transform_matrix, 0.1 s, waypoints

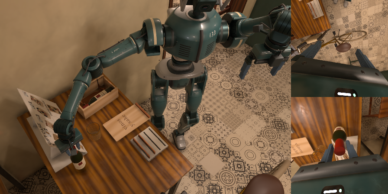R 435 -649 964, 1 0 -100, 53 -85 1, 40. L 475 78 1420, 0 0 -100, 0 100 0, 110. Base. Camera 977 -437 2025, -60 13 -79, 17 98 4
right matrix: 0.847 0.532 0.010 0.435 0.532 -0.847 -0.003 -0.649 0.007 0.008 -1.000 0.964; gripper: 0.040
left matrix: -1.000 0.000 0.000 0.475 0.000 1.000 0.000 0.078 0.000 0.000 -1.000 1.420; gripper: 0.110
base: 0.000 0.000 0.000

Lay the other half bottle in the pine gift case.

right matrix: 0.847 0.532 0.010 0.436 0.532 -0.847 -0.003 -0.649 0.006 0.008 -1.000 0.964; gripper: 0.000
